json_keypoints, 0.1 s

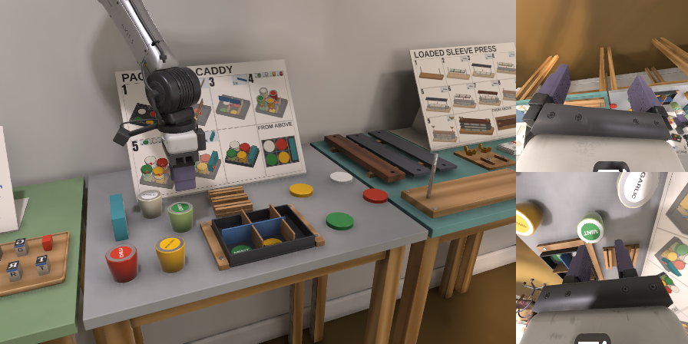R 75 -405 899, 0 0 -100, -94 -34 0, 39. L 440 179 1056, 0 0 -100, 0 -100 0, 94. Base. Camera 760 -262 1231, -91 1 -42, 1 100 -1
{"right": {"points": [74.7, -404.8, 1019.2, 102.7, -394.4, 899.2, 47.0, -414.8, 899.1]}, "left": {"points": [439.9, 178.8, 1176.4, 439.9, 121.7, 1056.4, 439.8, 235.7, 1056.3]}, "base": [0.0, 0.0, 0.000]}

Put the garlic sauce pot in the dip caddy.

{"right": {"points": [54.6, -456.9, 1019.2, 97.0, -441.3, 899.2, 12.2, -472.4, 899.2]}, "left": {"points": [439.9, 178.8, 1176.4, 439.8, 121.7, 1056.4, 439.8, 235.7, 1056.3]}, "base": [0.0, 0.1, 0.000]}
